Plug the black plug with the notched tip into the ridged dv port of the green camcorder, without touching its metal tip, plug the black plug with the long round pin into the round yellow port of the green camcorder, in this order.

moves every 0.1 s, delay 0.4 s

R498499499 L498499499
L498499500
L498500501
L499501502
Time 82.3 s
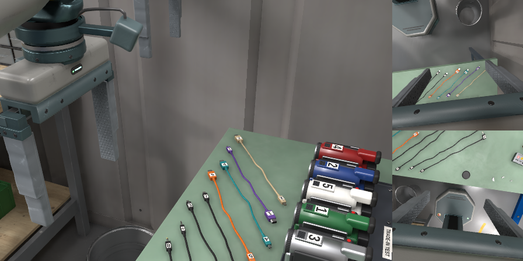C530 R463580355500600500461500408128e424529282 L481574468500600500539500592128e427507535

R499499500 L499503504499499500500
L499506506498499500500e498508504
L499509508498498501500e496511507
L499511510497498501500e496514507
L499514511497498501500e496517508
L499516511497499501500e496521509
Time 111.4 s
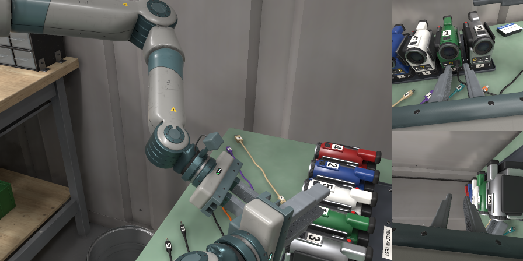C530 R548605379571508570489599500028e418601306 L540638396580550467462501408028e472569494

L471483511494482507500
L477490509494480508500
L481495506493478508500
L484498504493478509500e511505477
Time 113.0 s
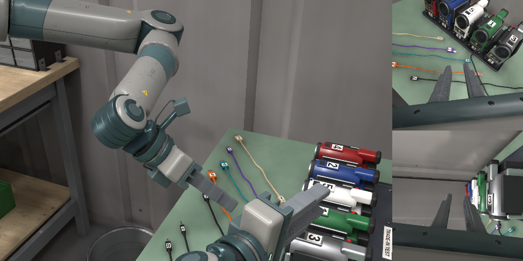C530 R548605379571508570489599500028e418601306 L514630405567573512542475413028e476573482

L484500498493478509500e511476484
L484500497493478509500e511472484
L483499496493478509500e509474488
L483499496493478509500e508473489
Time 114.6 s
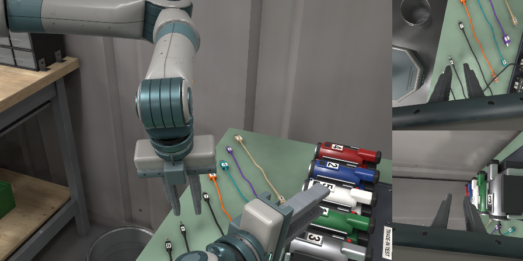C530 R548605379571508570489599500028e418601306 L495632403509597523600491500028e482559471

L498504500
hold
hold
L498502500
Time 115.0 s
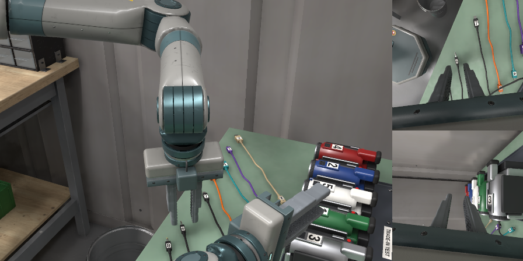C530 R548605379571508570489599500028e418601306 L493638403497598518598499519028e481564474

L498507501
L498513503
L498518504
L498519504
L498517504500499499500
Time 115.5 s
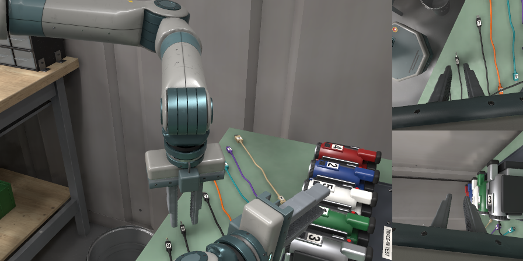C530 R548605379571508570489599500028e418601306 L493639403496598517598500521028e481565475

L498513503
L498508502
L499503500500500500500
hold
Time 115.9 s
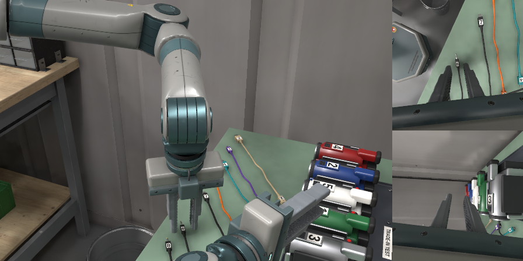C530 R548605379571508570489599500028e418601306 L493645404496598517598500521028e480568476

hold
hold
L499499500500500500472
hold
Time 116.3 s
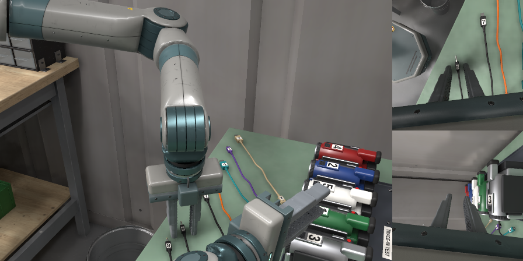C530 R548605379571508570489599500028e418601306 L493648405496598517598500522028e479569476

hold
hold
L499497499
L498492499
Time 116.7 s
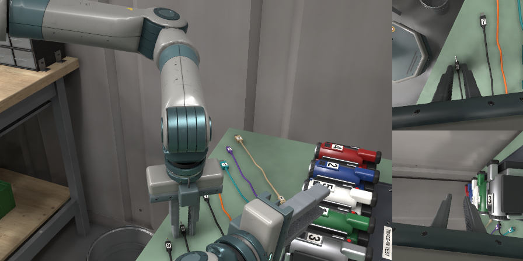C530 R548605379571508570489599500028e418601306 L493649405496598517598500521008e479570476

L498484499
L499474500
L500467500500501499500
L501465500499503499500
L504470499498507498500e502483504
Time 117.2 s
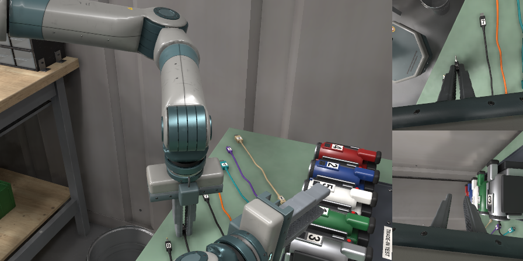C530 R548605379571508570489599500028e418601306 L493648405496598517598500521008e479569476

L508478499497513497500e501485505
L512487500496517496500
L515493500495521495500
L516497500494522495500
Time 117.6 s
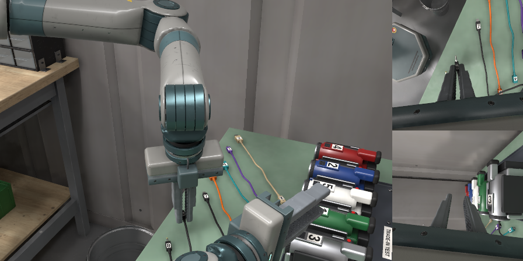C530 R548605379571508570489599500028e418601306 L493638405497599516598499520008e480565477

L516498499493523494500
L516498499493523494500
L516498499493524494500
L516498499493524494500
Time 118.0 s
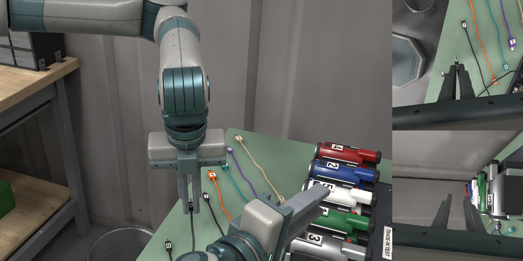C530 R548605379571508570489599500028e418601306 L498634405504599511600496500008e480561480

L515499499493524494500
L515498499493523494500
L515498498493523494500
L516497498493523494500
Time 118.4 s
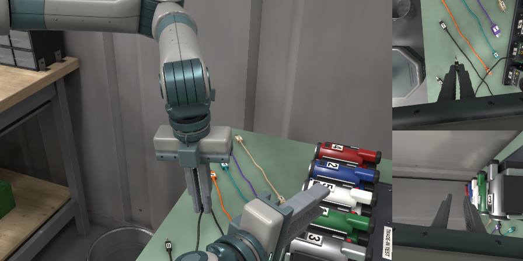C530 R548605379571508570489599500028e418601306 L503633405512599501596489474008e478560486

L516497498493523494500
L516497499493523494500
L516497499493523494500
L515498499493524494500e493497513
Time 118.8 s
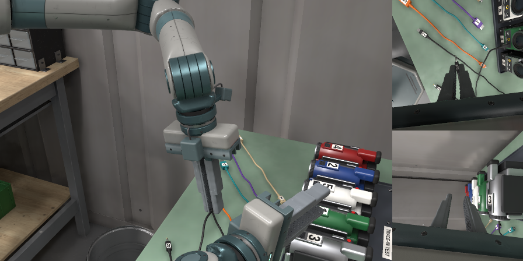C530 R548605379571508570489599500028e418601306 L509633405517598489585480451008e475560493

L515497499493524494500e494497511
L515497498493524493500e494500510
L514497499493523494500
L513497499493523494500
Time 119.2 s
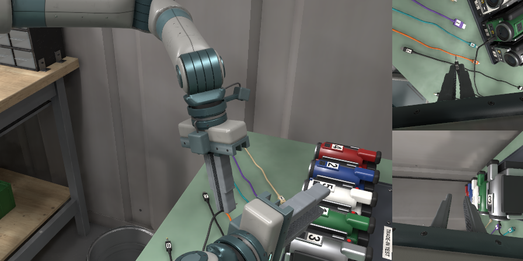C530 R548605379571508570489599500028e418601306 L515633404518596477567471432008e472561498

L513497499493523494500
L513497499493523494500
L513497499493523494500
L513497499494523494500
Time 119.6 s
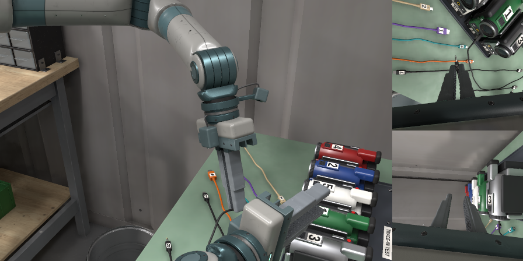C530 R548605379571508570489599500028e418601306 L520632404517592465545461419008e470560502

L512497499493524494500
L512497499493524493500
L511498499493523494500
L512499498494522494500
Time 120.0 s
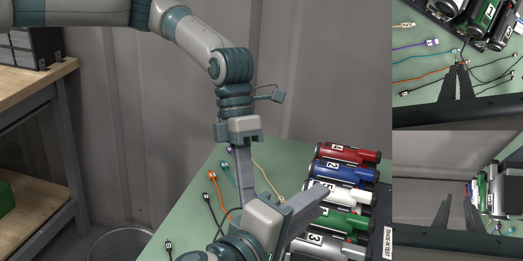C530 R548605379571508570489599500028e418601306 L524632404511588454520453414008e468562504

L512504497494521494500
L513509496495518495500
L513515495496515496500e510513476
L510517495497511497500
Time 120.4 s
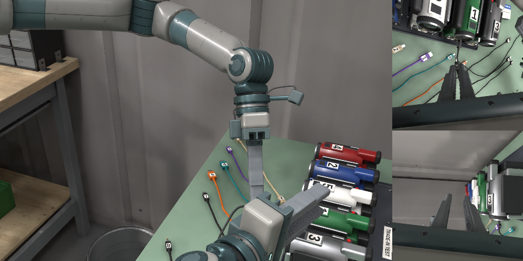C530 R548605379571508570489599500028e418601306 L529631404503584445493445416008e468564503

L508514495498507497500
L504509497499504498500
hold
hold
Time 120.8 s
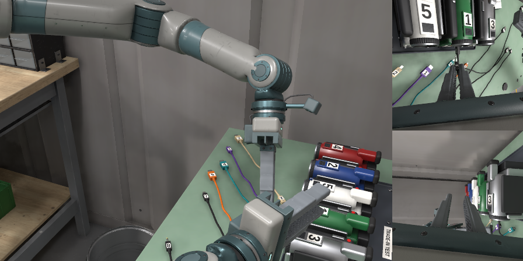C530 R548605379571508570489599500028e418601306 L533635402495580440474441423008e471569497

L499499500
hold
hold
L501499499501501500500
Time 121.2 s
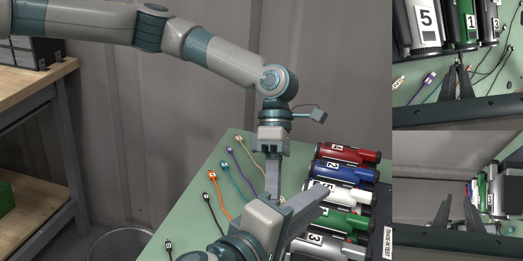C530 R548605379571508570489599500028e418601306 L535638401494579439469441426008e472571493

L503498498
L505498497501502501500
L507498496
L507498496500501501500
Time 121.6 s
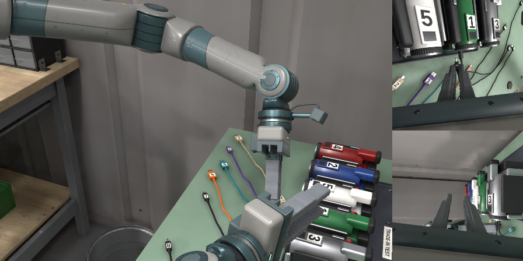C530 R548605379571508570489599500028e418601306 L535638401494579440469441426008e472571493

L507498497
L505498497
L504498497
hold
